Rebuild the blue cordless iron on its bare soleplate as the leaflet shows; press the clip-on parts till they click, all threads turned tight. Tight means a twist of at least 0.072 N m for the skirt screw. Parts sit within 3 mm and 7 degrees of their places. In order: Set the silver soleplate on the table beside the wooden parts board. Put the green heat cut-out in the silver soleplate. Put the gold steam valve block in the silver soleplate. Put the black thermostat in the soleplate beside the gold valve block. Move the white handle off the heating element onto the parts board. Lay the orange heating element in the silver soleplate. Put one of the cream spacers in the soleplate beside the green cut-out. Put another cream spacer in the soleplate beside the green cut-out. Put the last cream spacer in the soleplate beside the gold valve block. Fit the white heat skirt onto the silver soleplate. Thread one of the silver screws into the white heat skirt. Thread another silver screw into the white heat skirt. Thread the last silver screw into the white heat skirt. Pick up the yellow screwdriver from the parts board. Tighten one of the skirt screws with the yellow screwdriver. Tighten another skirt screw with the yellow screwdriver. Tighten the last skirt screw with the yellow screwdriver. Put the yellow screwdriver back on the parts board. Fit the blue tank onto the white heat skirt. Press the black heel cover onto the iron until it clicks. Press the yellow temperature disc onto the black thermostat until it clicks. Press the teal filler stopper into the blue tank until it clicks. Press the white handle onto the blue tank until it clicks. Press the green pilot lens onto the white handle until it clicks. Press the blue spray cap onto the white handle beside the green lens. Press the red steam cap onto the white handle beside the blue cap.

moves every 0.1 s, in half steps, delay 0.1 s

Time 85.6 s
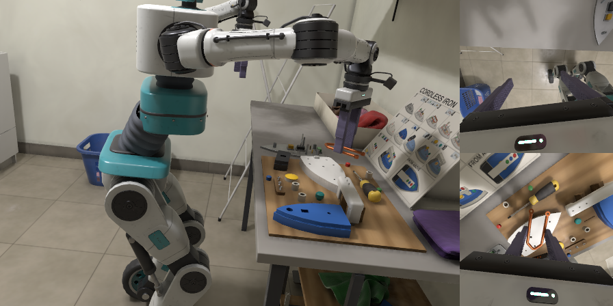C521 R589588503500600499435500424046e544514441 L516564632500600500515500401128e458523672

R465500600500466500500
R468500600501466498500
R468500600502466501500
R468500600502466501500
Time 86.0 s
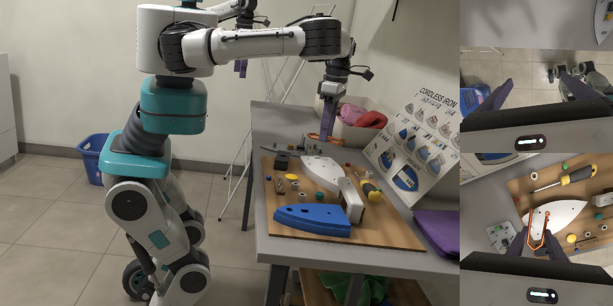C521 R581588525501600499457500410046e550513456 L516564632500600500515500401128e458523672

R468500600501466498500
R467502599501466498500
R467504599502466501500
R470508591502468501500e496502582
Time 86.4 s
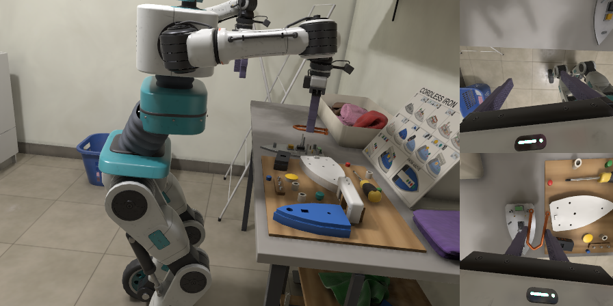C521 R574589548500600499482499402046e552514474 L516564632500600500515500401128e458523672

R480524563501478498500e496508559
R489536532501488498500
R497528513
hold
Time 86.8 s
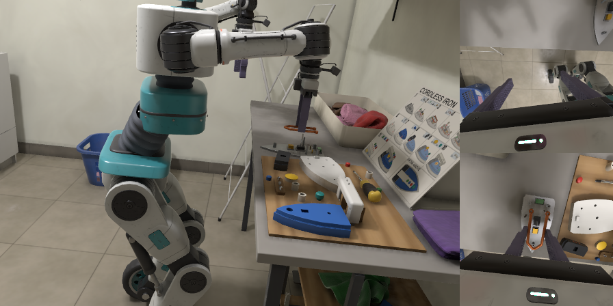C521 R570594560500600500497500400046e552517487 L516564632500600500515500401128e458523672

R500500500
hold
R500504500
R498528499
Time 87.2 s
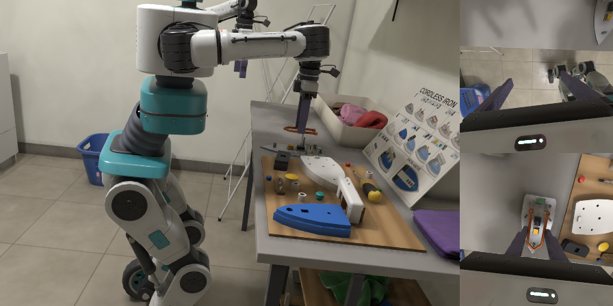C521 R570595560500600500497500400046e552517487 L516564632500600500515500401128e458523672

R497554497
R498560496
R500552500
R500538500
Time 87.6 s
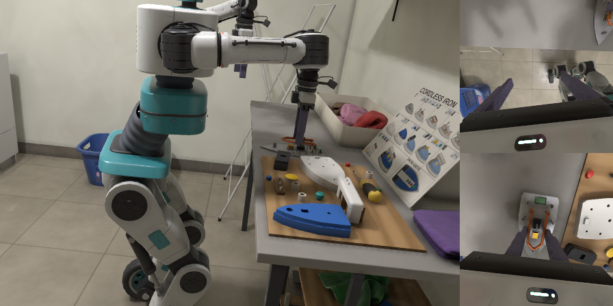C521 R570605559500600500496500400046e553522488 L516564632500600500515500401128e458523672

R500524500
hold
R500502500
hold
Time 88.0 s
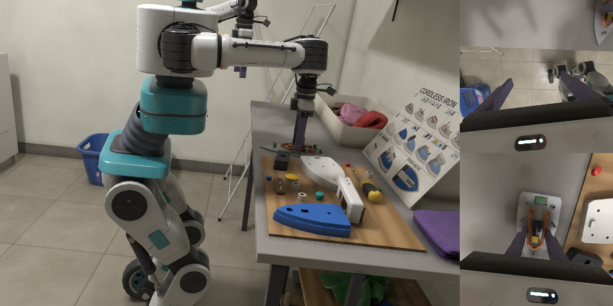C521 R570610559500600500496500400046e553526488 L516564632500600500515500401128e458523672

hold
R500508500
R500514500
R500510500
hold
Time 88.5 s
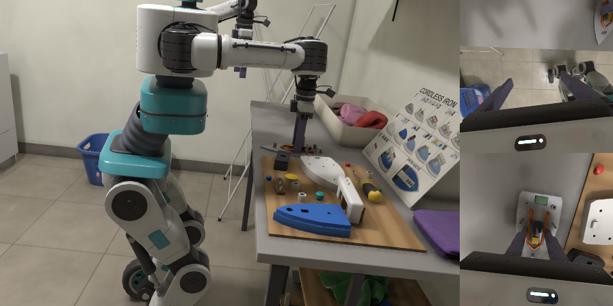C521 R570612559500600500497500400046e553526488 L516564632500600500515500401128e458523672

hold
R500504500501500498511
hold
hold
hold
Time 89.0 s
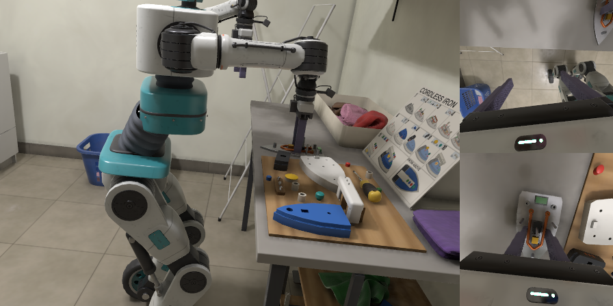C521 R570612559501600500497500400057e553526488 L516564632500600500515500401128e458523672

R500500500
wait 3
R500470500
R500436500
R499412492500502500500
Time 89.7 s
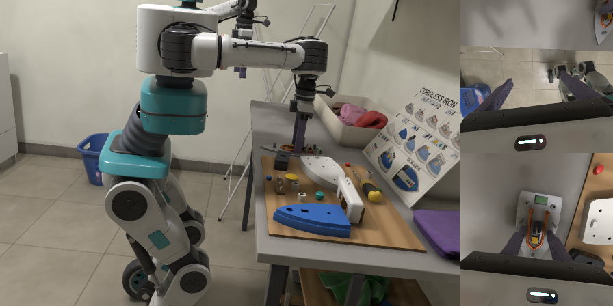C521 R569611559501600500497500400057e553525488 L516564632500600500515500401128e458523672

R498408478499504502500
R493432445499512502500
R491466413499520502500
R489488396500524500500e495482398
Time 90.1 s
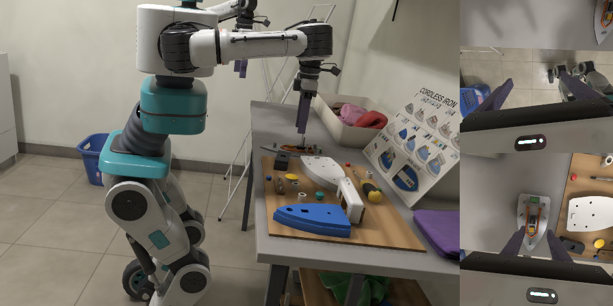C521 R569592553501600500492500400057e553516480 L516564632500600500515500401128e458523672

R487498392500526500500e488486398
R487502392499526502500e480490397
R488502390499526502500
R488502390499526502500
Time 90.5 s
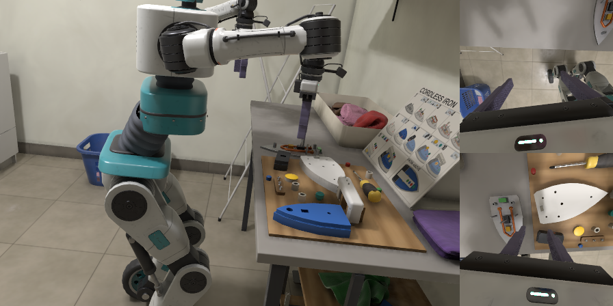C521 R566590533501600501476501403057e550512457 L516564632500600500515500401128e458523672

R488502390499526502500
R488500390499526502500
R487500392499526502500
R488502393499526502500e437504416
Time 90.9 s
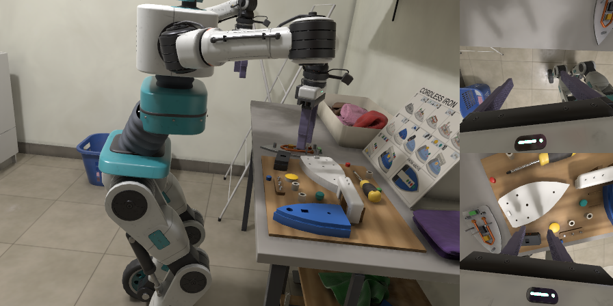C521 R564590509501600501457501410057e540513435 L516564632500600500515500401128e458523672

R487502392497524503500
R487500392499524502500
R488502393499526502500
R489520402499524502500
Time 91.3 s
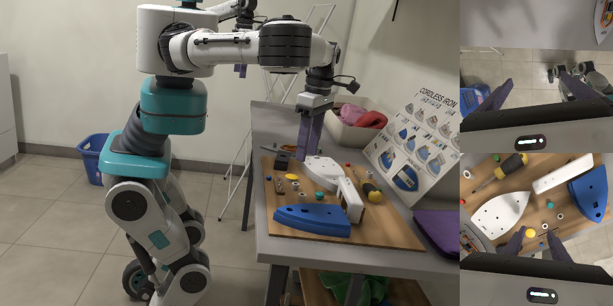C521 R561590483501600501439501421057e525516416 L516564632500600500515500401128e458523672

R489538414497520500500
R494550444497512500500
R497550475499506502500
R499532492
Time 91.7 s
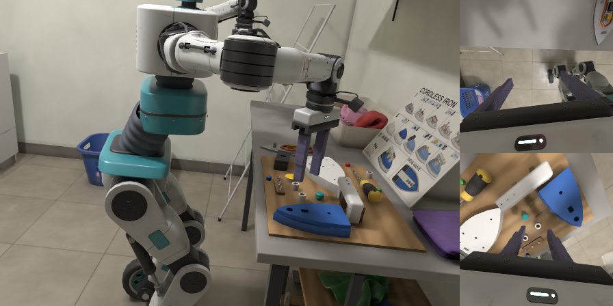C521 R559596465500600500428501431057e511522406 L516564632500600500515500401128e458523672

hold
R500500500
hold
R502500501498500499474
